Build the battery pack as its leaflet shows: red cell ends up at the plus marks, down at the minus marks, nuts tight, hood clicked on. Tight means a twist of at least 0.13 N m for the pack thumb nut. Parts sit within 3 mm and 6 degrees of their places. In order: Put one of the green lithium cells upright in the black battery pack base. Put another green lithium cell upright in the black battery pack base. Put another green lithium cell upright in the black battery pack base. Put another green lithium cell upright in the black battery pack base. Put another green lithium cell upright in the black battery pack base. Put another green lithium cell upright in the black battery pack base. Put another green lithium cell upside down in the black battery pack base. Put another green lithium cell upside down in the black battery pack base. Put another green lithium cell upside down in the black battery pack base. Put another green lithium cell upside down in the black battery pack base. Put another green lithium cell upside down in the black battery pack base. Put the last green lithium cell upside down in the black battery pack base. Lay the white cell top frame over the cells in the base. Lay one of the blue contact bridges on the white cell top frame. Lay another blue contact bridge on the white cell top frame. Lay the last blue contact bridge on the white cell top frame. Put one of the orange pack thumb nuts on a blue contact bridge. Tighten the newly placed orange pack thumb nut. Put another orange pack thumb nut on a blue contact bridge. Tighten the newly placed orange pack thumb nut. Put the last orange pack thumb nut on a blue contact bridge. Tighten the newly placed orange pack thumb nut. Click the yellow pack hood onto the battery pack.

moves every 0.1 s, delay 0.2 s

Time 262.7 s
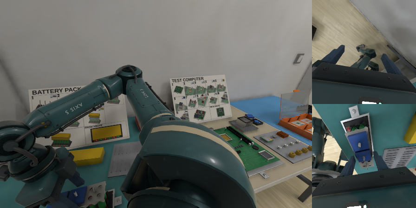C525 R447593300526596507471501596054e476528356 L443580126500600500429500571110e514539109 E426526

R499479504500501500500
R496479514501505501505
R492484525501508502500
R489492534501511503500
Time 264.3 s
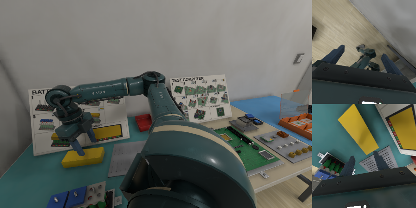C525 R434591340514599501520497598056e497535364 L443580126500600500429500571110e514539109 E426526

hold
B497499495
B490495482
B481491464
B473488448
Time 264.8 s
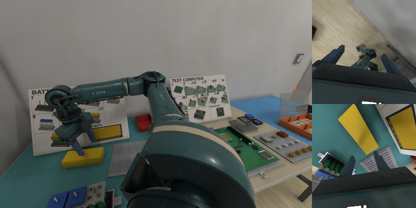C525 R434591340514599501520496598056e499535365 L443580126501600500429500571110e514539109 E426526

B467486439
B464485435
B465485436
B469487443
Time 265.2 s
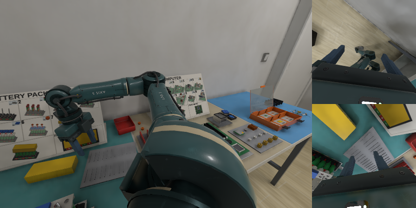C525 R434591340514599501520496598056e497535364 L443580126501600500429500571110e514539109 E426526

B476489455
B485493472
B494497487
B499496491
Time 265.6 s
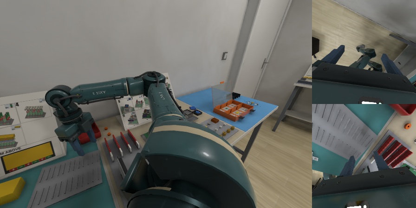C525 R434591340514599501520497598056e497535364 L443580126500600500429500571110e514539109 E426526

B499489481
R500501501 B496481467
B493475455
B491470448
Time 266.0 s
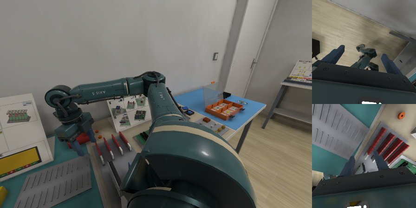C525 R434591340514599501520496598056e497535365 L443581126500600500429500571110e515539110 E426526

B490468444
B490468443
B491470446
B493474453
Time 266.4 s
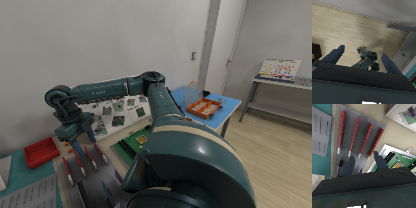C525 R434591340514599501520496598056e497535364 L443580126500600500429500571110e514539109 E426526

B494479462
B496486475
B498493488
B502496493
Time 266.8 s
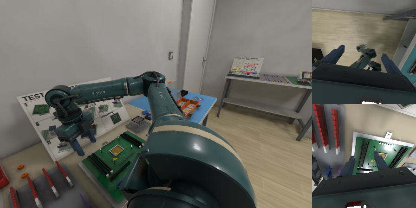C525 R434591340514599501520497598056e498535364 L443580126500600500429501571110e514539109 E426526

B506492487
B509484475
B512476464
B515471455
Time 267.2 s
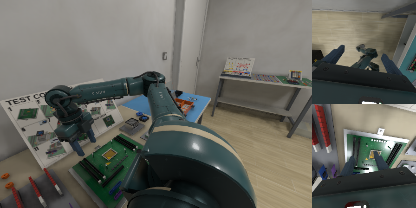C525 R434591340514599501520496598056e498535366 L443581126500600500429500571110e513539111 E426526

B518467450
B518466447
B518466448
B516468451
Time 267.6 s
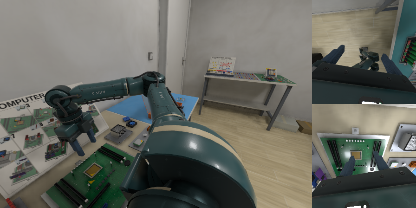C525 R434591340514599501520496598056e497535364 L443580126500600500429500571110e514539109 E426526

B515472457
B512478466
B508485476
B504492488
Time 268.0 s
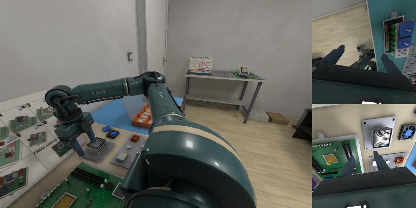C525 R434591340514599501520497598056e498535365 L443580126500600500429501571110e512539110 E426526

hold
hold
hold
hold
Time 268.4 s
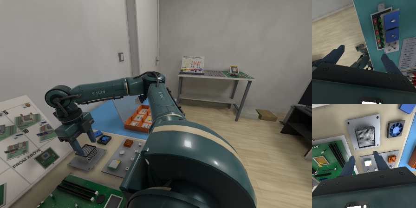C525 R434591340514599501520497598056e497535364 L443580126500600500429501571110e514539109 E426526

hold
R495500514500505501500
R490500529500510503500
R488500537501512504500
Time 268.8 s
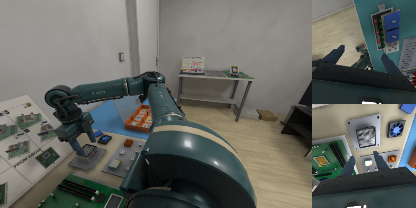C525 R433591341514599501521496598056e497535364 L443580126500600500429500571110e514539109 E426526

R488500539501512504500
R486500544501514504500
R484501550501516504500
R484505547501516505500
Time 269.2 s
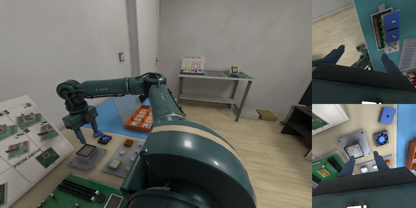C525 R427591359508600499541497591056e498536365 L443580126500600500429500571110e514539109 E426526

R486510541501515505500
R488515534502513504500
R490517527502510503500e491501498
R494511515501506502500
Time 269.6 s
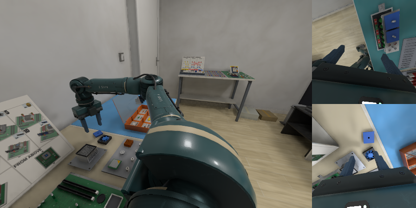C525 R422594376502600499559500581056e495537364 L443580126500600500429500571110e514539109 E426526

R498503505
hold
hold
hold
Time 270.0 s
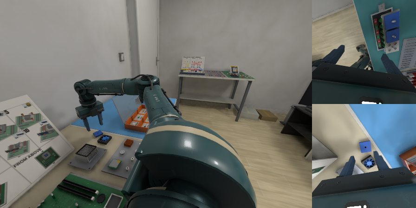C525 R420598382500600500564500576056e492538364 L443580126500600500429500571110e514539109 E426526

hold
hold
R499500499
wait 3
R500507501500501500500
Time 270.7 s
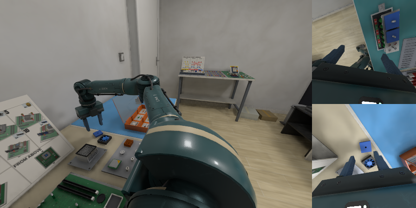C525 R420598381500600500564500577056e492538364 L443580126500600500429500571110e514539109 E426526

R500514504500502500500
R499521506500503499500
R499523507500503499500
R499520504500502500500
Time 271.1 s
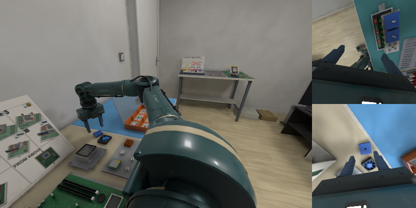C525 R420602382500600500566500575056e492538364 L443580126500600500429500571110e514539109 E426526

R500515502
R500511500500501500500
R500509500
R499505500
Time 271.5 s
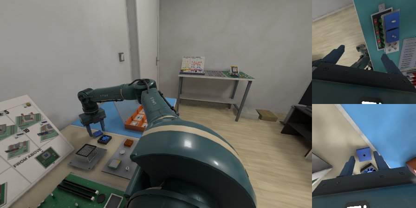C525 R419610384501600500568499573056e490542363 L443580126500600500429500571110e514539109 E426526

hold
R500500500
R500500500500500500474
hold
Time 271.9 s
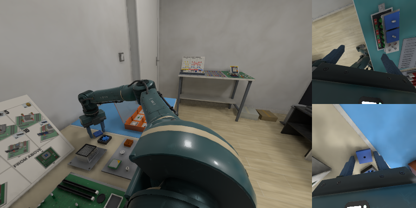C525 R419612384501600500568499573056e489542363 L443580126500600500429500571110e514539109 E426526

hold
hold
hold
hold
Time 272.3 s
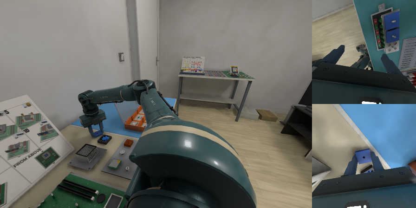C525 R419612384501600500568499573038e489542363 L443580126500600500429500571110e514539109 E426526

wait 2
R501491500
R501481500
R500469499500499501500
R500464494500497501500
R502471482500493500500
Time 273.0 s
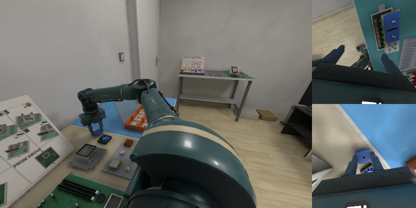C525 R419606384501600500568500573038e491540364 L443580126500600500429500571110e514539109 E426526

R504481468500488500500
R505484454500483500500e512494502
R506483445500480500500e510493501
R507482440499479499500e507493500
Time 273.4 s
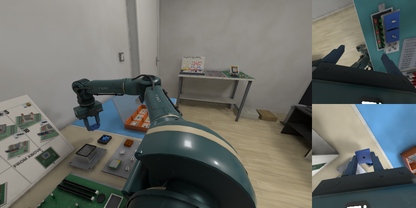C525 R420596376500600500560500580038e494538364 L443580126500600500429500571110e514539109 E426526

R507483440499479499500e501493499
R507483440499478500500e497492498
R507482439499478500500e491489496
R507482439500478499500
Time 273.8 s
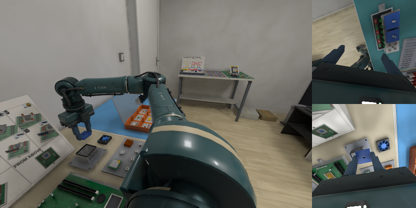C525 R423588349500600500530500595038e497534364 L443580126500600500429500571110e514539109 E426526

R507482439500479499500
R506483440499479499500
R506484444499480500500
R504488460499486500500
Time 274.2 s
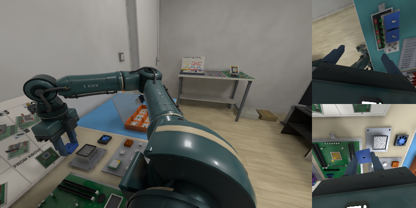C525 R426580323500600501498499600038e489528361 L443580126500600500429500571110e514539109 E426526

R502493477499492500500e490489493
R501497490e495494496
hold
R500501499
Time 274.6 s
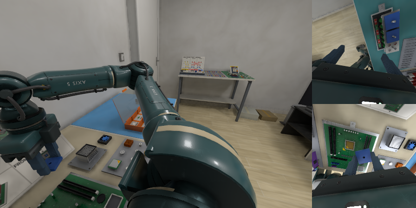C525 R428575309500600500480500598038e484525358 L443580126500600500429500571110e514539109 E426526

hold
R500500500500499500500 B500501501
B498504506
B495509515
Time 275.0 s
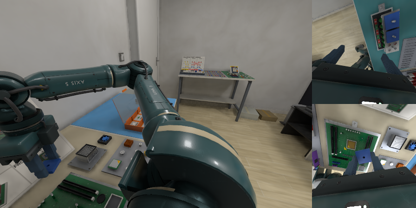C525 R428575308500600500480500598038e484524358 L443580126500600500429500571110e514539109 E426526

B492516525
B488523535
B485528542
B484531548
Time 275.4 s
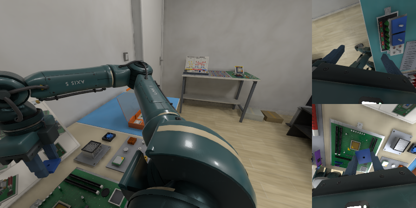C525 R428575308500600499479501598038e482524356 L443580126500600500429500571110e516539107 E426526

B483533552
B482533554
B482532553
B483531550
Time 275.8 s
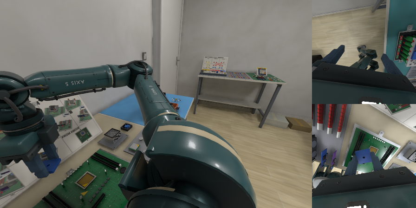C525 R428575308500600500479500598038e482524356 L443580126500600500429500571110e517539107 E426526

B485528544
B488523537
B491517528
B494511517
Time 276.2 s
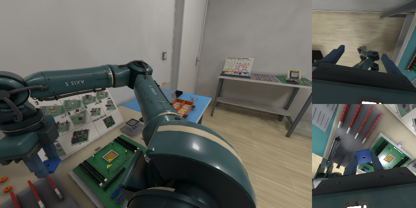C525 R428575308500600500479500598038e484524358 L443580126500600500429500571110e514539109 E426526

B498505508
B503505510
B508510523
B513518539
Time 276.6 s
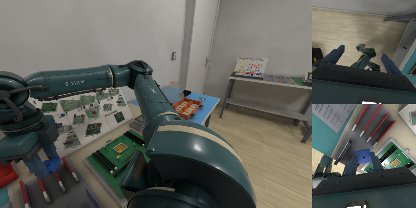C525 R428575308500600500479500598038e483525358 L443580126500600500429500571110e514539109 E426526

B517526554
B519531564
B520533567
B520532567
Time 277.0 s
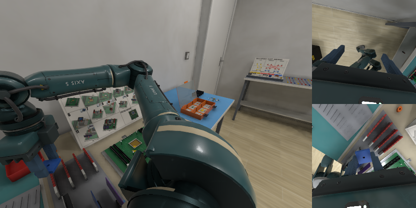C525 R428575308500600499479500598038e479524356 L443580126500600500429500571110e516539108 E426526

B519529563
B516525553
B513519541
B508511525
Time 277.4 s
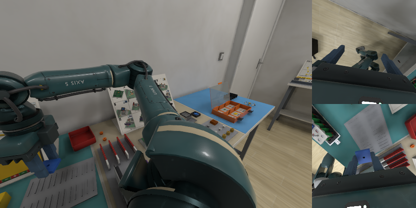C525 R428575308500600500479500598038e481524357 L443580126500600500429500571110e515539108 E426526

hold
hold
hold
hold
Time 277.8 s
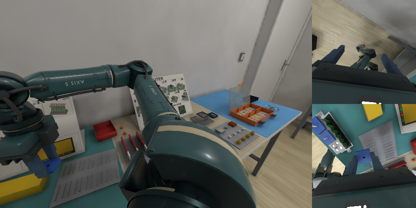C525 R428575308500600500479500598038e484524358 L443580126500600500429500571110e514539109 E426526

hold
hold
R501502494500498500500
R502505485500495500500
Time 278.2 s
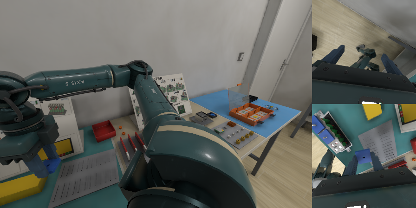C525 R428575308500600500479500598038e484524358 L443580126500600500429500571110e514539109 E426526

R503508472500490500500
R504511461500486500500
R505513456500484500500
R505513458500485500500
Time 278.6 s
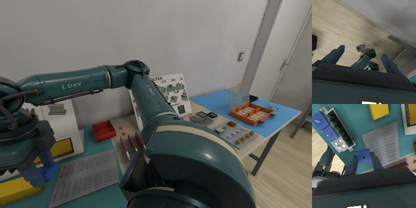C525 R429578299500600500468500595038e477523355 L443580126500600500429500571110e514539109 E426526

R504510468500489500500e478495484
R502506480499493500500e487496489
R501503491
R500501498500499500500
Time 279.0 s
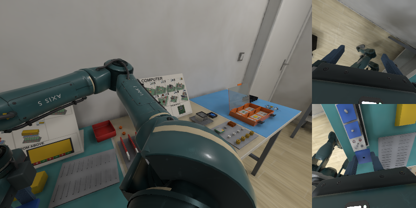C525 R431582284500600500451499587038e468521348 L443580126500600500429500571110e514539109 E426526

R500500500
hold
hold
hold
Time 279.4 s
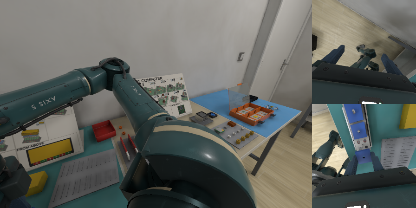C525 R431583282500600500449500586038e467521348 L443580126500600500429500571110e514539109 E426526

hold
R500500501
hold
R500500501
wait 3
R499501499
R497501498
R496502498
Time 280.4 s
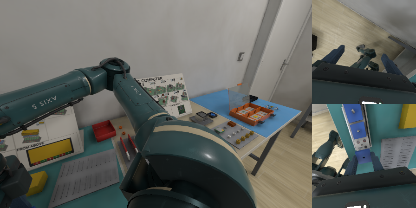C525 R431583282500600500449500586038e467522348 L443580126500600500429500571110e514539109 E426526

R496503498
R496503497
R495502497
R495502498499501499500
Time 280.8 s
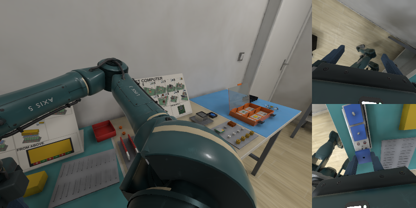C525 R430584282500600500449500586038e465522347 L443580126500600500429500571110e514539109 E426526

R496503498
R496503497
R496502497
hold
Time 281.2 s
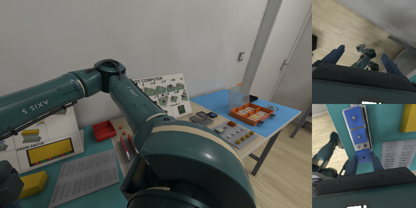C525 R428585281501600499450501587038e464523346 L443580126500600500429500571110e514539109 E426526

R499502500
R500504500
R500506500
R500506500
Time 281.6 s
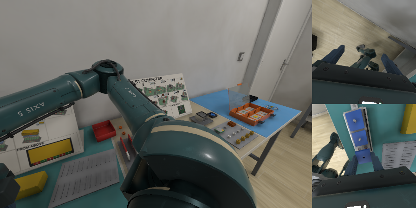C525 R427586280501600499450501587038e463523345 L443580126500600500429500571110e514539109 E426526

R500506500
R501507501
R501506501
R501506501
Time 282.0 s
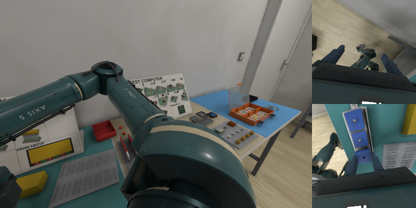C525 R427588280501600499450501587038e462524345 L443580126500600500429500571110e514539109 E426526

R500506501
R500506501
R500506501
R500500500
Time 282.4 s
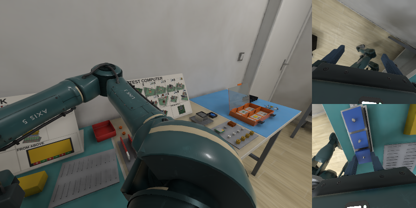C525 R427591280501600499450501587038e462525346 L443580126500600500429500571110e514539109 E426526

R500500501
hold
hold
hold
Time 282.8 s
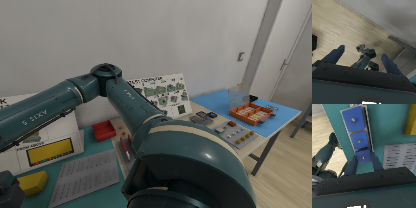C525 R427591280501600499450501587038e462525345 L443580126500600500429500571110e514539109 E426526

hold
R501500501
R501502501
R501503500
R501506500
R500500500
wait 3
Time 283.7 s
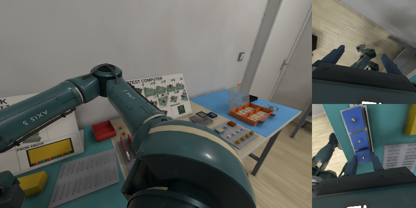C525 R427591280501600499450501587038e462525345 L443580126500600500429500571110e514539109 E426526

hold
hold
hold
R500501500
hold
R500502501
hold
R501502501
hold
R501502500
hold
hold
R500502500
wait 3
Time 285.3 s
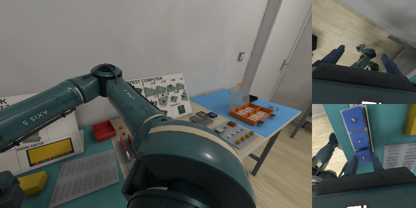C525 R427591280500600499450501587038e462526345 L443580126500600500429500571110e514539109 E426526

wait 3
R501502500
hold
R500502499
hold
R499502500
R500501501
hold
R500501500
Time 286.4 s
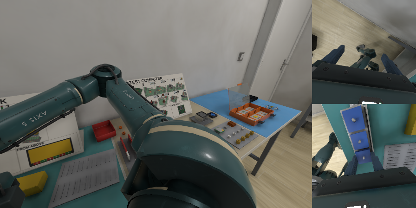C525 R427592280501600499450501587038e462526345 L443580126500600500429500571110e514539109 E426526

R500502500
R500502500
R500502500
R500502500
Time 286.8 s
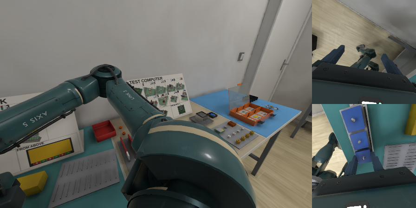C525 R427592280501600499450501587038e461526345 L443580126500600500429500571110e514539109 E426526

R500503500
hold
R500502500
R500502500
